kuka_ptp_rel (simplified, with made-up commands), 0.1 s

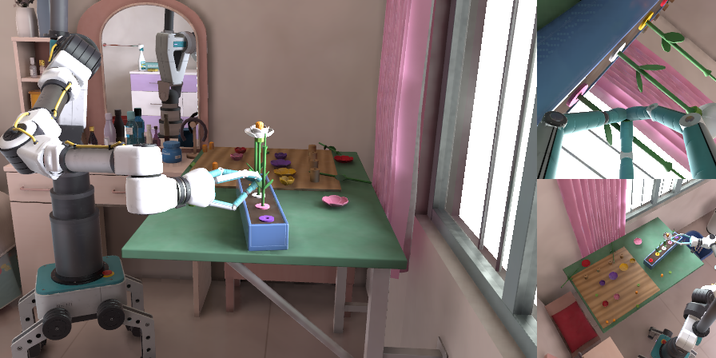R joints 146 129 -119 78 141 -67 -91, 417 -700 904, 93 36 -9, 3 17 99, 0, tips 0 -5 198, 4 2 199, -6 3 199. Torso joints 277. Base. Camera 22 -1792 1253, 35 89 -28, 93 -36 2

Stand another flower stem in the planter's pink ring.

PTP_REL {A1 0.18, A2 0.09, A3 -0.22, A4 -0.19, A5 -0.04, A6 -0.09, A7 -0.23}
GRIP(17.0)
